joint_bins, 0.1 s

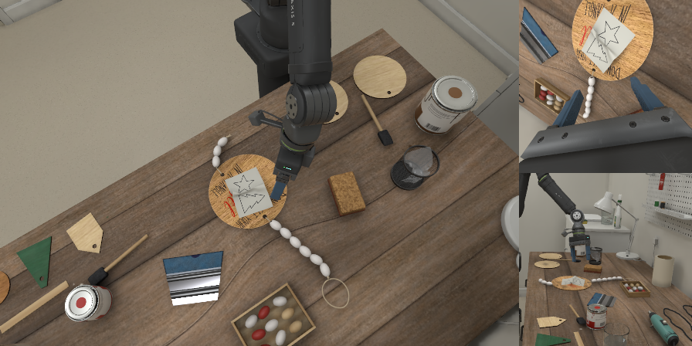R joints 30 27 104 -23 37 -55, 423 -293 114, 8 -32 -94, -65 70 -30, 88. Camera 637 -449 811, -33 16 -93, 54 84 -5

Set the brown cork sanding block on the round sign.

123 127 128 136 125 149 205
